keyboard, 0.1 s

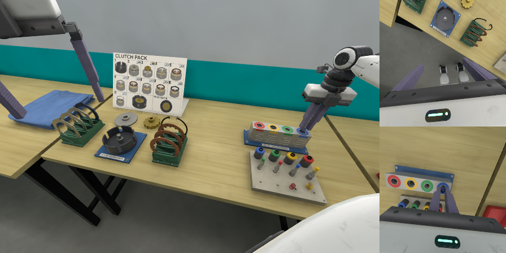R 463 401 454, 0 100 0, 97 0 -23, 14. L -258 166 262, 0 100 0, 91 0 43, 128. Base. Camera 516, 0 66 75, 100 0 0

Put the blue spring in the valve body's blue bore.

R> f5 x6
